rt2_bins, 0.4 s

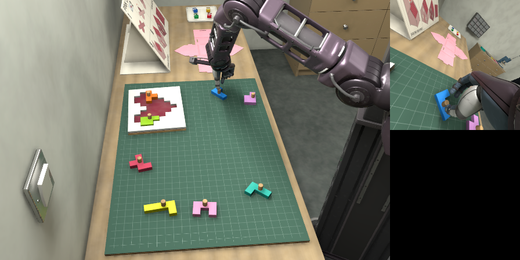R -123 -579 61, 0 0 -100, -99 -15 0, 22, tips 12 22 104, 20 57 106, 5 57 105, -8 33 55, -17 33 50. Base. Camera 859 -207 788, -67 -32 -67, -42 91 -1

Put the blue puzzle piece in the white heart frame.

0 129 128 117 128 128 128 184 128 128 128 128 128 128 128 128 128 128 128 128 128 128 128 128 128 128
